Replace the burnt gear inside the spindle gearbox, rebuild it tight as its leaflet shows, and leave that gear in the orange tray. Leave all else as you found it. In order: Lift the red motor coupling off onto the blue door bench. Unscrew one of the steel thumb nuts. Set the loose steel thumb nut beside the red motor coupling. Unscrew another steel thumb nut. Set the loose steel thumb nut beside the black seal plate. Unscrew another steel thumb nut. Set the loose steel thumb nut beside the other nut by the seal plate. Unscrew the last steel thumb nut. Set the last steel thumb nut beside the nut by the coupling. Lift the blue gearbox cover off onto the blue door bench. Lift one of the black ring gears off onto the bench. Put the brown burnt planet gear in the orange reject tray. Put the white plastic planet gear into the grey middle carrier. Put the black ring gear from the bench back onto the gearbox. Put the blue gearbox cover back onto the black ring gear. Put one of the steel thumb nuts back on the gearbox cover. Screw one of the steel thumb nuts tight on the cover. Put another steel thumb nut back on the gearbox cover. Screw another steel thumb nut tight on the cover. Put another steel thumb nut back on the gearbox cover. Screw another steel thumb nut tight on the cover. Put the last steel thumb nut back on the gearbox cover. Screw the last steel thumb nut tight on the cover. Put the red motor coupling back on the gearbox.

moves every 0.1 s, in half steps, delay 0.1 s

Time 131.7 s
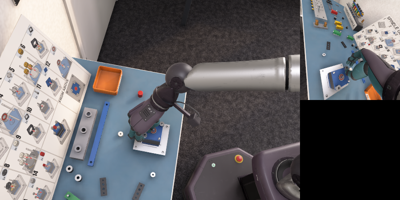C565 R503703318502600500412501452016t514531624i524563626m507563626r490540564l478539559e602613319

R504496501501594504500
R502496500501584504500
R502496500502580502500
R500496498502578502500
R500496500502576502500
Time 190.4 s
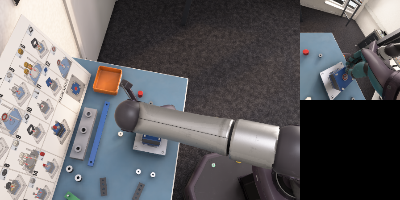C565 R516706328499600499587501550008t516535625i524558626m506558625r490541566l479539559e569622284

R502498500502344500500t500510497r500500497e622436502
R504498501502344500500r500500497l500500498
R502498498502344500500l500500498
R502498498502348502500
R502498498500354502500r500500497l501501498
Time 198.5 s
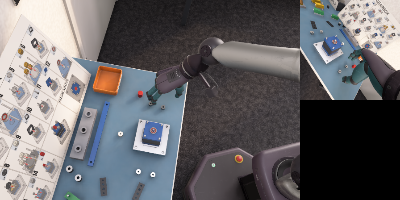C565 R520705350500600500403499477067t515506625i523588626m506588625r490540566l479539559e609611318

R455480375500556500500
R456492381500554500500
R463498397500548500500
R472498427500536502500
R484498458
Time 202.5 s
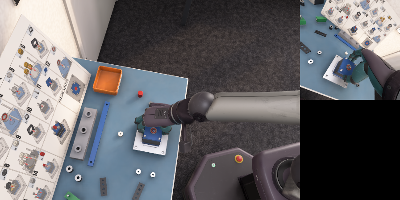C565 R510710323500600500402501519054t515512624i524580625m506580626r490540559l479540553e605607300

R502482500r500501498l500501498
R502474500
R502468500
R502466500m500493498r499501499
R492466511
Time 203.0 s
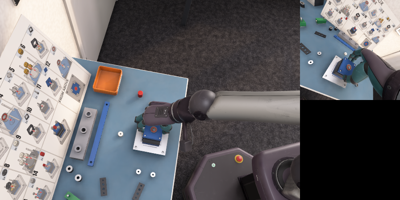C565 R510707323501600500402501519054t515512624i524580625m506580626r490542556l478542551e607606298

R473468531
R449472559
R426484585
R413494601
R405504608
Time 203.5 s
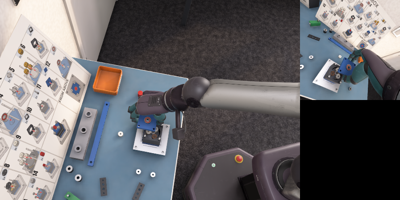C565 R503701331501600500402501519053t515511624i524580625m506580625r490542556l478542551e603608302

R418530594
R442570566
R468604537
R489618516
R499612504
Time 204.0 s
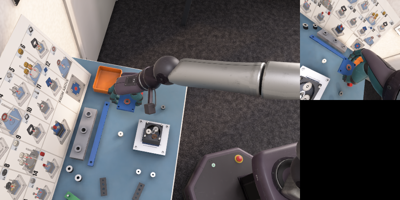C565 R487710348501600499402501519053t515511624i524580625m506580625r490542556l478542551e587617316

R504594501
R502568498
R502544498
R502524498
hold
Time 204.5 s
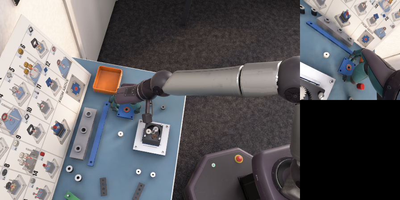C565 R487729349501600499402501519053t515511624i524580625m506580625r490542556l478542551e580623323

R502504498t500506500i500497500m500497500
R502504498500500500500t500501500i500501500m500500501
Rt500498500i500503500m500503500
Rt500496500i500505500m500505500
Rt500494500i500508500m500510500r500499502l500499501
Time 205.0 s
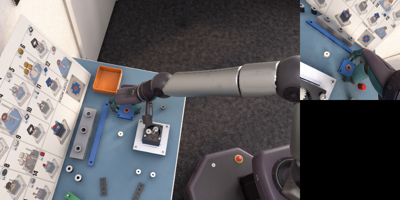C565 R487730349500600500402500519056t515509624i524581625m506580625r490542556l478542551e580624323

Rt500493500i500509500m500510500r500498506l501498505
Ri500508500m500509501r500499505l500499504
Rt499494500l501498504
Ri500499500m500505501r500500502l500499504
Rt500501500i500497500r500500502l501499504
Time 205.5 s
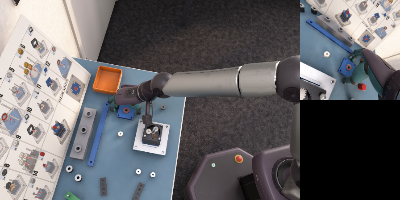C565 R487730349500600500402500519072t515502625i524591625m506588625r490541561l478539555e580624323

Rt500503500r500500502l500501503
Rr500500502l501500502
Rt500501500i500499500m500502501r500500503
Rt500505500i500497500m500498500r500500502l501500500
R502500498t500509500i500495500m500495500r500500498l500500498
R502490498t500512500i500494500m500494500l501500497
R502472498t500509500i500497500m500496500r500500497l501500497
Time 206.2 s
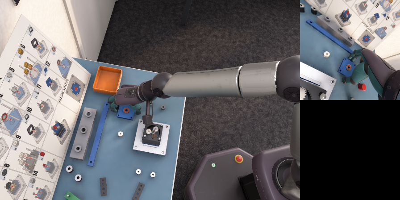C565 R487730349500600500402500519066t515506625i524586625m506588625r490541565l479539559e580624323

R502436498i500495500m500495500r500500497l501501497
R502400498t500492499i500506500m500505500r500500502l500500502
R507376495t500491500i500506500r500500504l500500502e548460465
R507400495l500499502
Rl500500502
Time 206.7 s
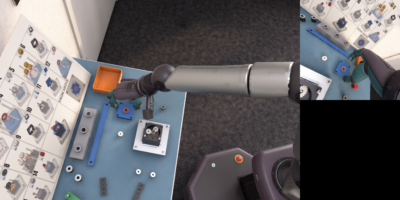C565 R487717348500600500402500519063t515508624i524587625m506586625r490540564l479539558e585619318

hold
hold
hold
hold
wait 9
R510468490
